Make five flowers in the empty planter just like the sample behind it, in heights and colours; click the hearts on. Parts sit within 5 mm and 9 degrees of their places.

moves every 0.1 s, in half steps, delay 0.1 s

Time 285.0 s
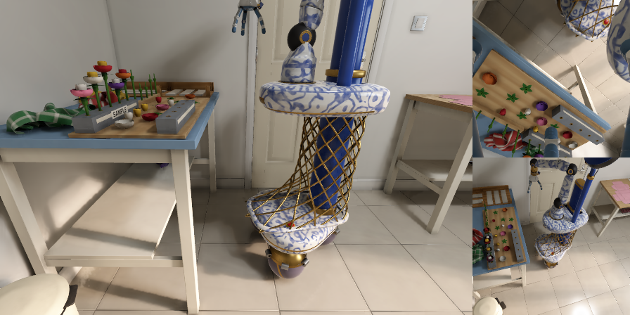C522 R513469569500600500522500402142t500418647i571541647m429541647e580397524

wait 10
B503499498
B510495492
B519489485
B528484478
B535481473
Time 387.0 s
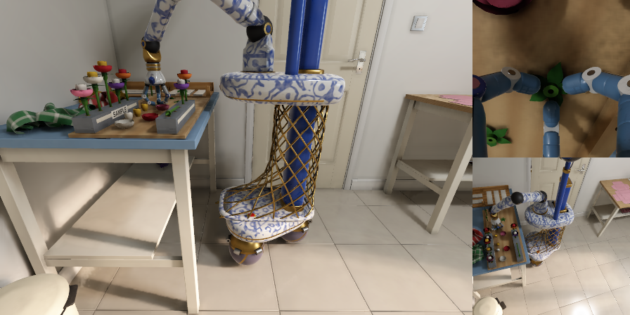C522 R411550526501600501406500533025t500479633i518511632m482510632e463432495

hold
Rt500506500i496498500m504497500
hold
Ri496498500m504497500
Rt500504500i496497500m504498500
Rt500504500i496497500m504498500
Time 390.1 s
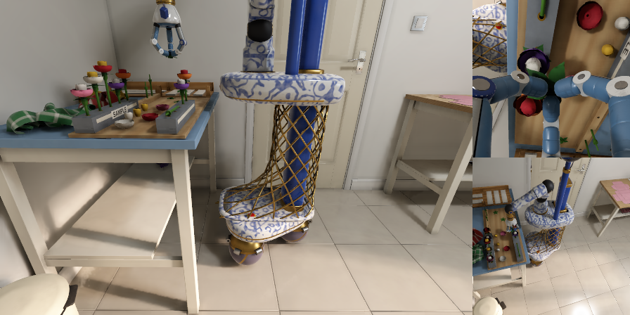C522 R445497472499600501406499534009t500487633i511506632m489507633e518403486

R526480458e520502498
R512504481e505506494
R502512496i497498498m505498497e499504494
Rt500503498i498498499m504499498
Ri497498498
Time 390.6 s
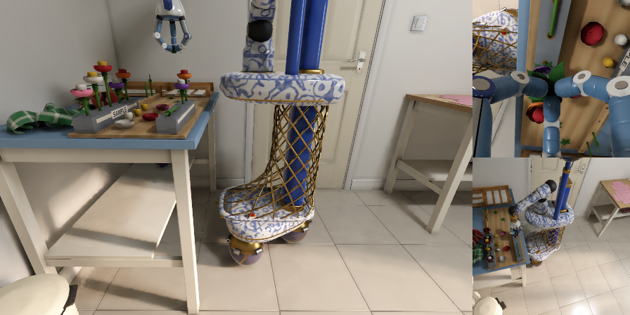C522 R450495464499600501406499534010t500487633i511506633m489507633e523404486

R500500500
hold
R494504503
R481510512
R466526521498496500500
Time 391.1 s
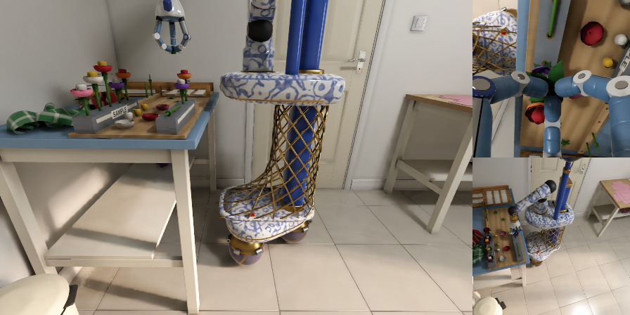C522 R449495465499600501406499533010t500488633i511506633m490508633e523404485

R451548530498492500500
R441564537498490500500
R438570539498488502500t500503498i496498497m504497497
R440572539498486504500i495498497e433534484
R445574537496486502500t500504498m505497497e433538486
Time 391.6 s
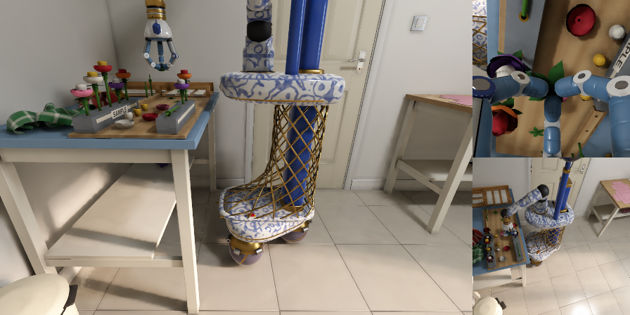C522 R436509473500600499404500526010t500488632i511506633m489508633e508409482

R449580532496488502500
R458586526496488502500
R468590521498488504500
R479592514498490504500
R489584507498492502500e457544490
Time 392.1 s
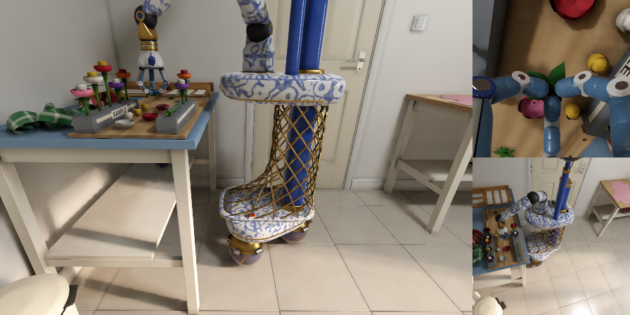C522 R424532481500600497401500515009t500488633i511507633m489508633e489421479

R496564504e471536491
R500542500e482524494
R500528500
R500518500t500502498i496497497m505498497
R500510500i497497498m504498497
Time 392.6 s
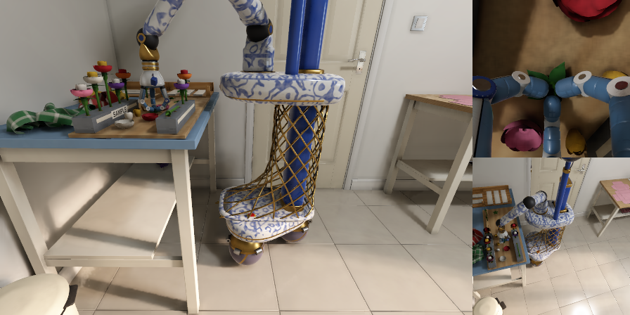C522 R422548482499600496401500511009t500488633i511507633m489508633e482430477

R500506500
hold
Ri496498497
hold
hold
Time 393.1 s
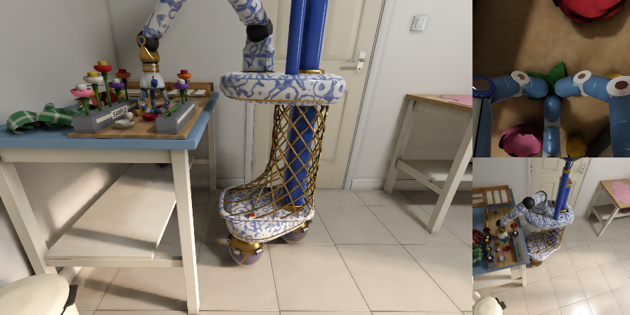C522 R422549482499600496401499511010t500488632i511507633m489507633e481430477

Rt500501500i498499499m502499499
Rt500500501i500500501m501500500
Rt500499500i501500500m499501500
Rt500498500i502501500m498501500
Rt500497500i503502500m497502500
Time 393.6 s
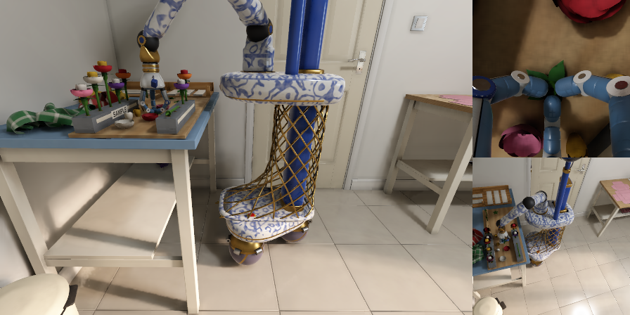C522 R422549482499600496401499511010t500487633i511507634m489508633e481430477

Rt500492500i507504500m493503500
Rt500487500i511506500m489506500
Rt500488500m489505500
Ri507504499
hold
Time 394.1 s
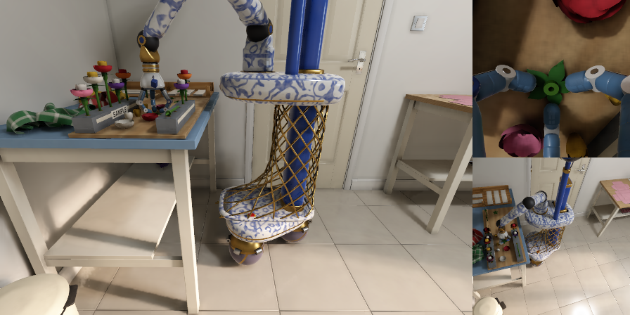C522 R422549482499600496401499511036t500473633i522513633m478513633e481430477

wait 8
R500498500
hold
R500490500
R500474500
R500450500
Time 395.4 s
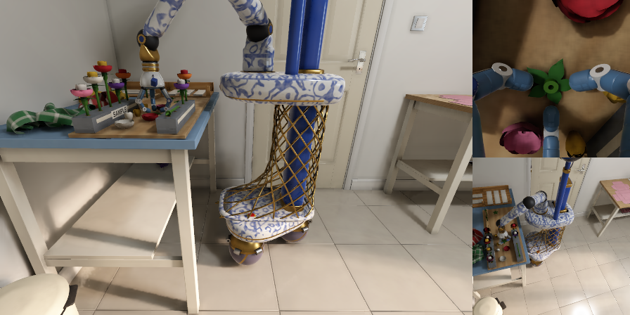C522 R422548482499600496401499511040t500472633i524514632m476514633e481430477

R500424500500498500500
R503408494e539456509
R507404487502496498500e547458508
R517412469502494498500e550464504
R529426446502494498500
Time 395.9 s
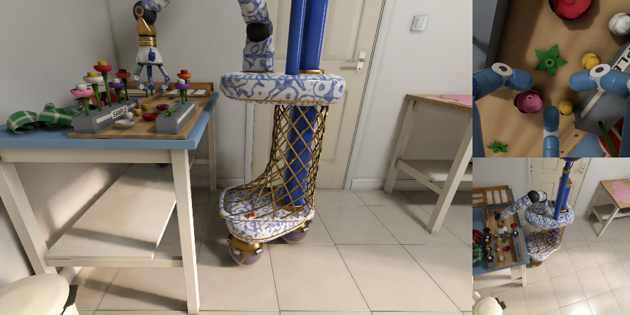C522 R423526479499600496400499509040t500472633i524514632m475514633e490419480

R538450427502496498500
R544474413502496498500
R546490412502494498500
R548496410502494498500
R548498410502494500500e539518471
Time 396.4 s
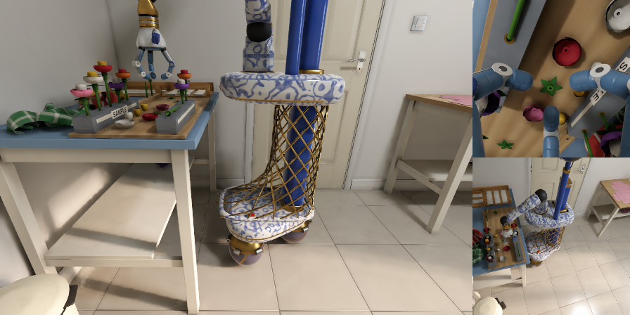C522 R434516458500600498400500504040t500472633i524514632m475514633e503415477

R548498410502494500500e539522471
R548498410e532522473
R546500414500496498500e526522476
R541506425
R529512444
